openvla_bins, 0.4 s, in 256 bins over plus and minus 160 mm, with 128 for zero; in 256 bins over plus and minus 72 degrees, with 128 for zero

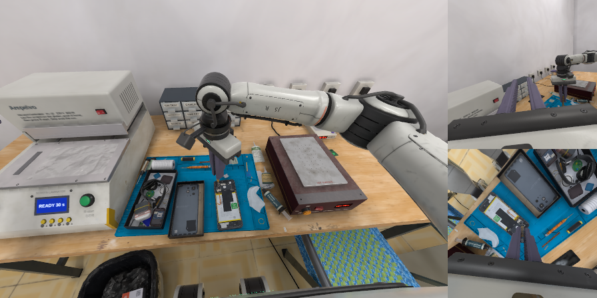R -19 75 468, 0 70 72, -65 -55 53, 9. L -370 -52 227, 62 -57 54, 79 44 -43, 24. Base. Head -5 46. Camera 481, 0 -70 -72

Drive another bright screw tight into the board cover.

127 128 128 128 66 63 0 128 128 128 128 128 128 48 128 128 128 128 128
